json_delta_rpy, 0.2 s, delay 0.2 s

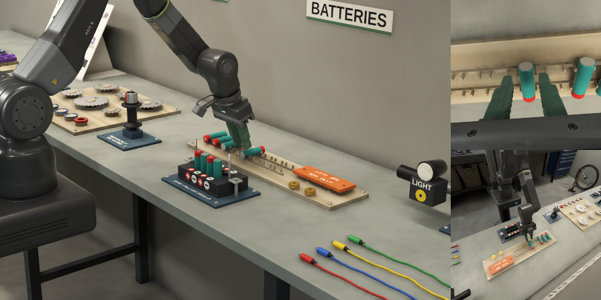R 627 -58 65, 34 0 -94, 0 100 0, 30. Camera -532 -1463 693, 58 74 -34, 79 -62 1

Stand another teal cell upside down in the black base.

{"arm": {"position": {"x": 0.2, "y": 0.2, "z": -11.7}}}
